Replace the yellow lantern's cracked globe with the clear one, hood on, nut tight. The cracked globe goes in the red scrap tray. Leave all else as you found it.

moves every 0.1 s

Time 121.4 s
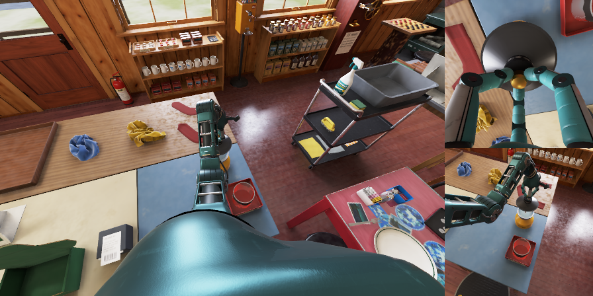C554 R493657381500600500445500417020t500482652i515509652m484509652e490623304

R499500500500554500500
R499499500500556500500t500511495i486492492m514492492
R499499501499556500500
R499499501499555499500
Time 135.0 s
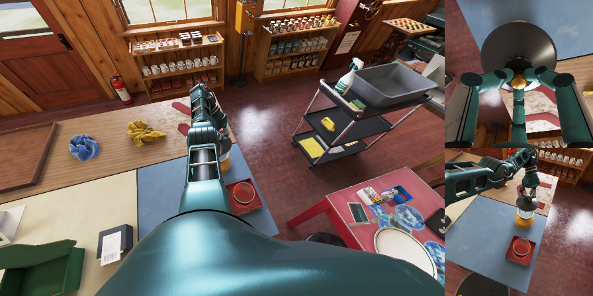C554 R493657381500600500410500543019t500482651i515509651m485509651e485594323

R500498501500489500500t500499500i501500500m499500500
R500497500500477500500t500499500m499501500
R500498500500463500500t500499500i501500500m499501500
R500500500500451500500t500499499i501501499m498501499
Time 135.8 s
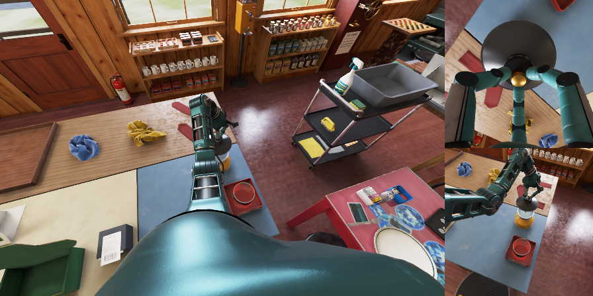C554 R493656381500600500424499435027t500478651i519511651m481511652e487619308

R501501499500445500500t500500501i501501501m498501500
R501500500501448500500t500499501i502501501
R501500500501468500500t500498501i502501501m498501500
R500500500500488500500t500498501i502501501m498501501
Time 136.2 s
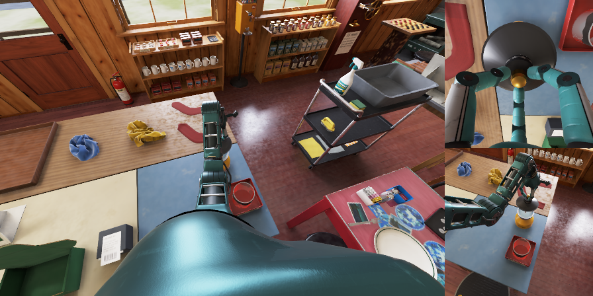C554 R493656381500600500483500401030t500477652i520512652m479512652e492624303

Rt500498501
R500500500
Rt500503500i498499500m502499500
R500500499500501501500t500505500i496498500m504497500
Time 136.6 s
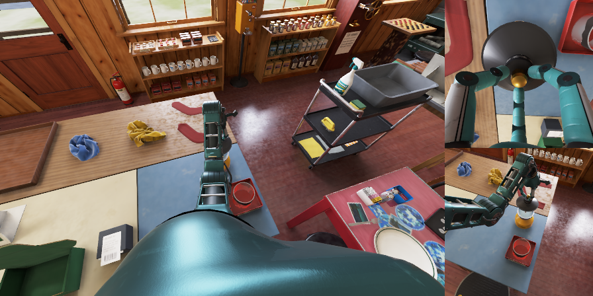C554 R493656381500600500485500401032t500476653i521512652m478512653e493624303

R500501499t500505500
R500501500500501500500t500504500i496498500m504497500
R500501500500503500500t500507497i492495496m508495496
R500501500500511500500t500514493i483490490m517490490
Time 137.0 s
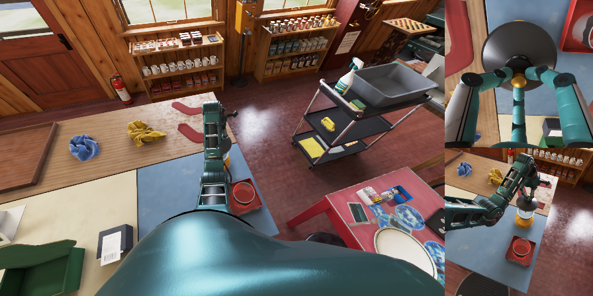C554 R493656381500600500483500402022t500481652i517510652m483510652e492624303

R500501500500522500500t500509496i489493494m511494494
R500500499500537500500t500510495i487493493m512493493
R500500499499549500500t500513494i484490491m516491491
R500500500499554499500t500515492i482489489m518490489
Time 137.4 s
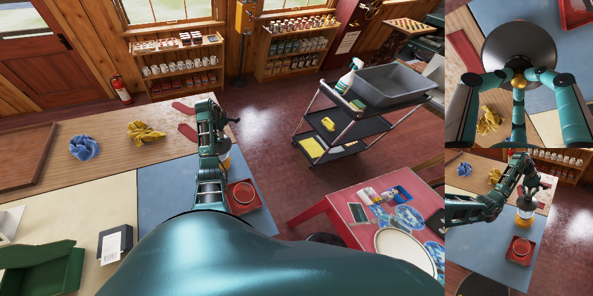C554 R493657381499600500436499423019t500482652i516509651m484509651e489621306

R499500500499555499500t500516492i480489488m520489488
R499499499500556499500
R500499499500555500500t500517492i479488487m520488488
R500499500500549500500t500517491
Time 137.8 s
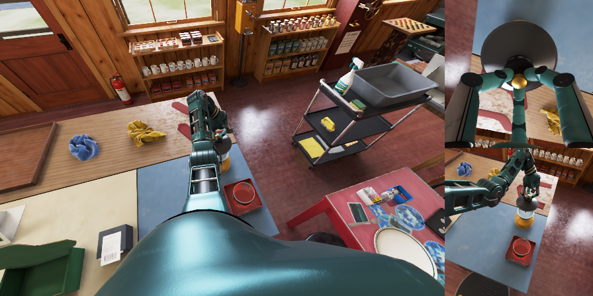C554 R493657381500600500401500485019t500482651i516509651m485509651e485609315

R499499500500543500500
R499499500500535500500
R500499500500520500500
Rt500516492m519489488
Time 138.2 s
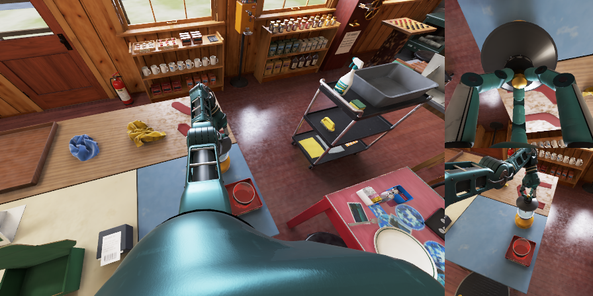C554 R493657381500600500410500543019t500483651i516509651m485509651e485594323

hold
hold
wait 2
R499498500
hold
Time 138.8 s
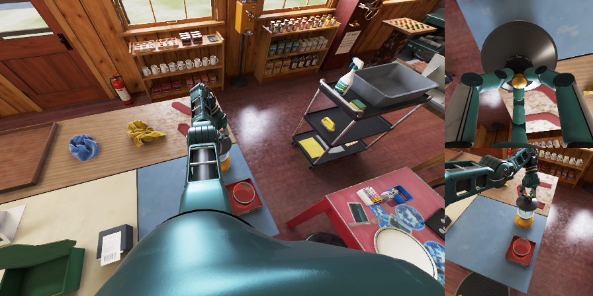C554 R493657381500600500410500544019t500482651i516509651m485509651e485593323

hold
Rt500510495i486492492m513493493
R499497500500498500500t500502499i497498499m503498499
R499497500500489500500t500499500i501500500m499500500
R499497500500477500500t500499500i501501500m499501500
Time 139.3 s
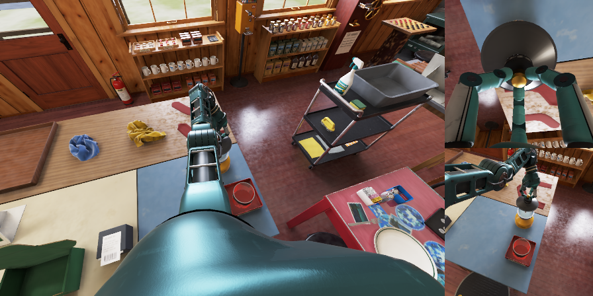C554 R493656381500600500406500533023t500480652i517510652m484509652e485596322

R499498500500462500500t500499499i501501499m499501499
R500499499500451500500t500499499i501501499m498501499
R500500499500446500500t500499499i501501499m498501500
R500501499500444500500
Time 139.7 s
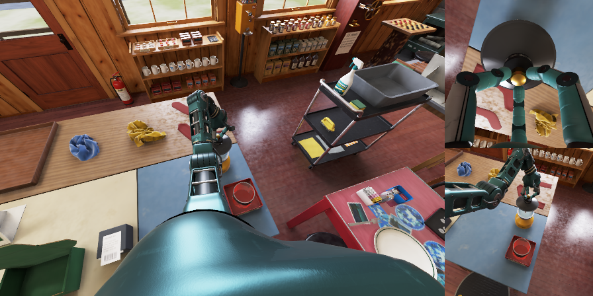C554 R493656382500600500408500461027t500478651i519511651m482510651e485613313

R501501500500445500500
R501501500500445500500
R501500499500445500500t500499501i501500501m499501501
R501500499501448500500m499501500
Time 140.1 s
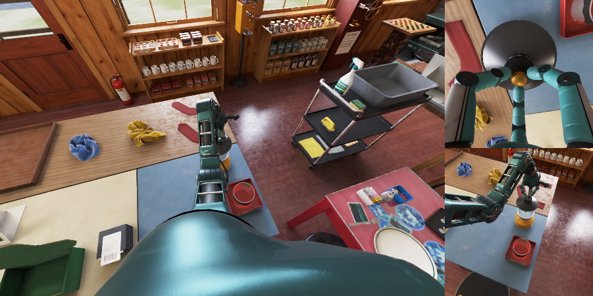C554 R493656381500600500466500406028t500477652i520512651m481511652e490622305

R501500500501467500500m498501500
R501500500t500499500i501500500m498501500
Rt500499500i501501500m498501501
hold
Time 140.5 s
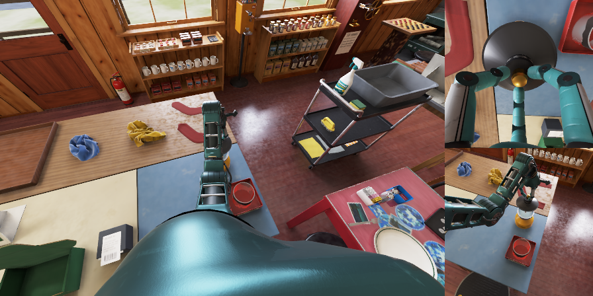C554 R493656381500600500485500401031t500476652i521512652m479512652e492624303

Rt500499501i501501501
hold
Rt500499500
R501501499
hold
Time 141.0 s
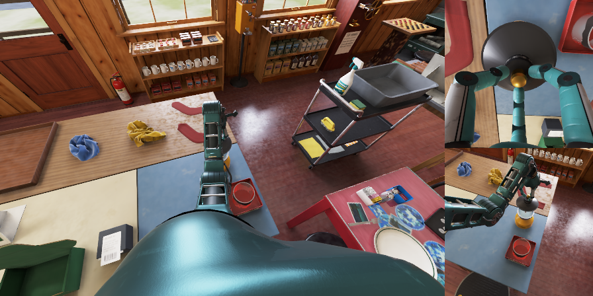C554 R493656381500600500484500401033t500475652i522513653m479512652e492624303

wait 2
Rt500504500i495497500m504498500
R500500500
R500501500t500504500i495497500m504498500
R500502500500502500500t500501500i498499499m501500500
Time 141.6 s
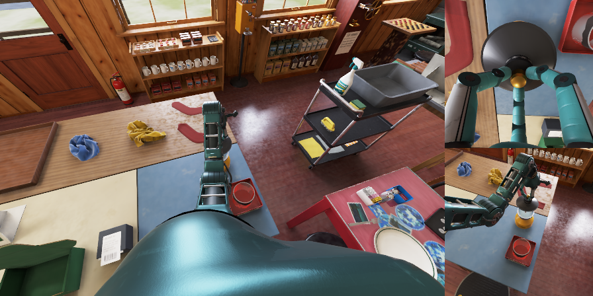C554 R493656381500600500484500401025t500479652i518510653m482510652e493624303

R500501500500511500500t500507497i490495495m509495496
R500500500500523500500t500514493i482489489m518489489
R499500500500537500500t500520490i475485483m526485483
R499499501500549500500t500514494i482490490m519489489
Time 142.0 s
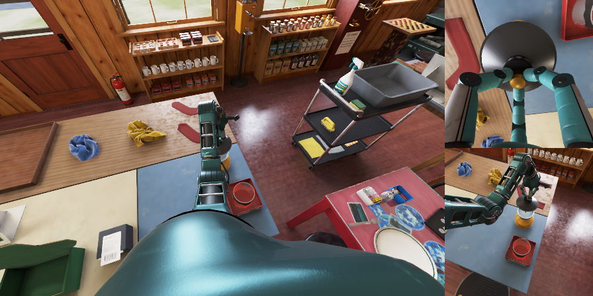C554 R493657381500600500453500412019t500481651i514508651m484509651e490623304

R500499501500555500500t500516492i480488487m521488487
R500499501500555499500t500518491i478487486m523487486
R500499501500555499500t500519490i476486484m525486484
R500499501500555500500m524486484
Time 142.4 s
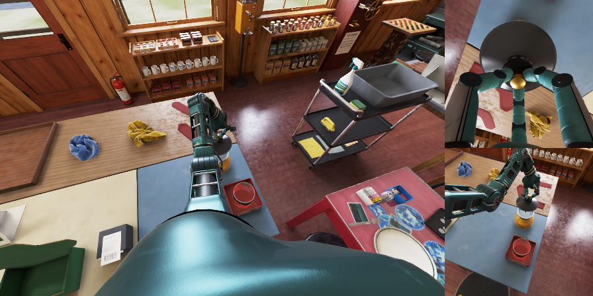C554 R493657381500600500403500474018t500481651i514508651m485509651e485613312

R501499501499550500500i477487484
R501499501499543500500i478487485m523487485
R501498501499536500500
R501498500500520500500
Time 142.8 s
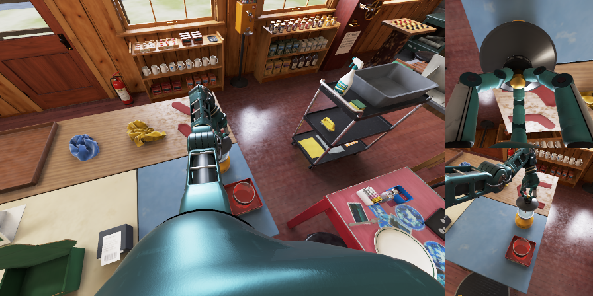C554 R493657381500600500408500538018t500481651i514508651m485509651e485595323

R501498500500506500500
Rt500518491m522487486
hold
Rt500512494i485491491m515491491
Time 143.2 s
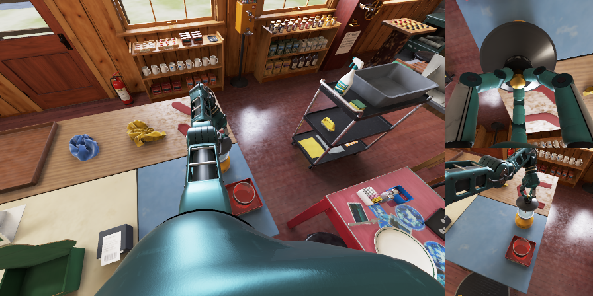C554 R493657381500600500410500543018t500481651i514508651m485509651e485593323

Rt500503499i496498499m504498499
R501498500500497500500t500499500i501500500m499500500
R501498500500487500500t500499500
R501498500500474500500t500498499i501500499m499501499
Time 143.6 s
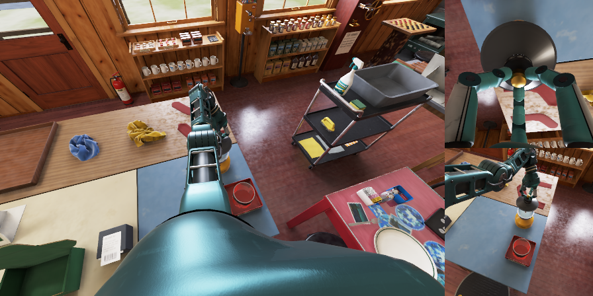C554 R493656381500600500405500531023t500479652i517510652m483510652e485597322

R500499499500460500500t500498500i501500499m498501500
R500500499500450500500t500498500m498501500
R500500499500445500500i500500499
R500500499500444500500t500501500
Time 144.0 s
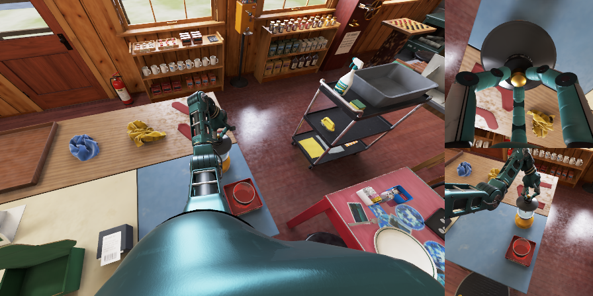C554 R493656381500600500409500457027t500477652i518510651m481511651e485614312

R501500499500444500500t500501500
R501501500500444500500
R501501500500444500500
R501500500501452500500
